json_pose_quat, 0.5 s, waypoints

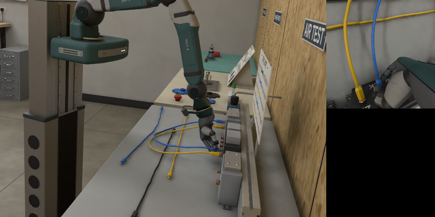R 632 19 50, 74 -39 -54, -26 58 -77, 0, tips 21 33 107, 18 56 109, 6 40 64. Base. Camera 978 -1271 582, -39 88 -28, 90 43 9
{"arm": {"position": [0.632, 0.019, 0.050], "rotation": [0.325, -0.293, 0.828, -0.349], "gripper": 0.000, "thumb": [0.021, 0.033, 0.107], "index": [0.018, 0.056, 0.109], "middle": [0.006, 0.040, 0.064]}, "base": [0.000, 0.000, 0.000]}

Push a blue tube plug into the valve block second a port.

{"arm": {"position": [0.630, 0.018, 0.050], "rotation": [0.325, -0.294, 0.828, -0.350], "gripper": 0.016, "thumb": [0.019, 0.025, 0.107], "index": [0.017, 0.071, 0.107], "middle": [0.007, 0.041, 0.069]}}
